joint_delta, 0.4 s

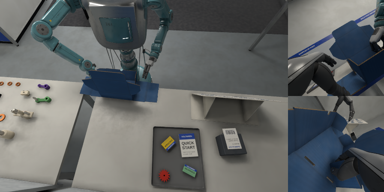R joints 97 25 -140 102 -4 -18 73, 463 -82 839, 33 -5 -94, 23 97 3, 0, tips 19 47 121, 21 59 125, 5 55 123. L joints -34 19 -5 125 2 -1 20, 359 197 895, 66 -29 -69, -71 3 -70, 91, tips 15 6 124, 21 -100 125, 4 -100 126. Torso joints 350. Base. Camera 965 271 1791, -44 -7 -90, -7 100 -5

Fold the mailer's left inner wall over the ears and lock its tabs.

R484491493477501507499501t498513494i499483493m500497499 L545499535178481910471505t500506499i500494499m500494500 T499 B500500500
